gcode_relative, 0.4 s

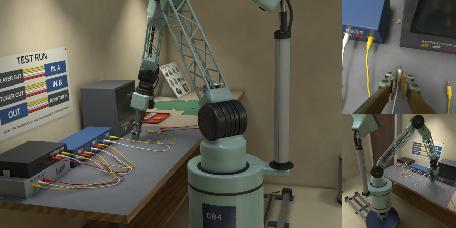R -437 -557 826, -1 -28 -96, -100 2 0, 11. Base. Camera 1545 311 1434, -92 -31 -23, -31 95 -5

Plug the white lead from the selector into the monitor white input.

G91 G1 X-4.3 Y-0.1 Z16.3 A0.0 B0.0 C0.0 S0.0
